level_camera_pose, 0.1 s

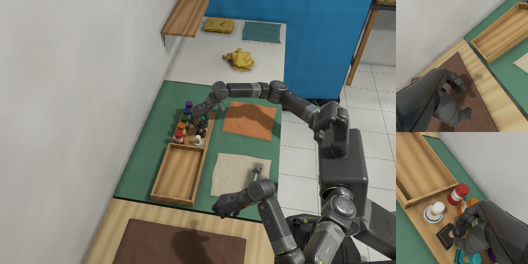R -1 1253 1294, 1 100 -1, -98 1 -21, 18, tips 14 29 124, 23 62 125, 6 60 125, -10 43 56, -22 42 51. L 101 1156 722, 0 100 1, 98 0 -20, 38, tips 15 -21 124, 24 -73 125, 6 -74 125, -10 -41 66, -22 -39 59. Base. Camera 1327, -1 71 71, 100 1 0
R500813574501600499402501479018t500500500i500500500m500500500r500500500l500500500 L525789430500600501598500480038t500500500i500500500m500500500r500500500l500500500 B500500500

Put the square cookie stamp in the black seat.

R500813574500600499401500483003t501516496i499491497m500493497r500499499l500499501 L525789430500600501598500480037i500501500r500500499
